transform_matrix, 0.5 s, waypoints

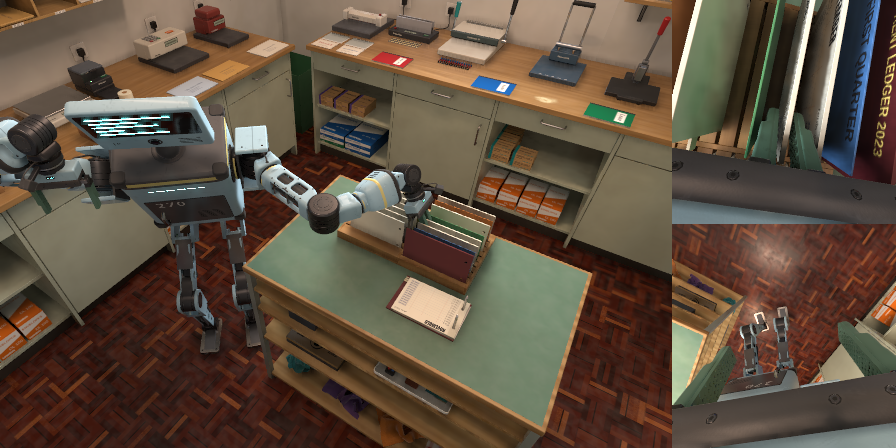R 382 -202 434, 0 0 -100, 0 -100 0, 110. L 296 808 126, 33 37 -87, 74 -67 0, 13. Base. Camera 1314 334 1166, -72 11 -69, 15 99 0
right matrix: 1.000 0.000 0.000 0.382 0.000 -1.000 0.000 -0.202 0.000 0.000 -1.000 0.434; gripper: 0.110
left matrix: 0.582 0.743 0.331 0.296 0.643 -0.670 0.371 0.808 0.497 -0.003 -0.868 0.126; gripper: 0.013
base: 0.000 0.000 0.000

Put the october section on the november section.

right matrix: 1.000 0.000 -0.001 0.382 0.000 -1.000 0.000 -0.202 -0.001 0.000 -1.000 0.434
left matrix: 0.582 0.743 0.330 0.296 0.643 -0.670 0.371 0.808 0.497 -0.004 -0.868 0.126; gripper: 0.000
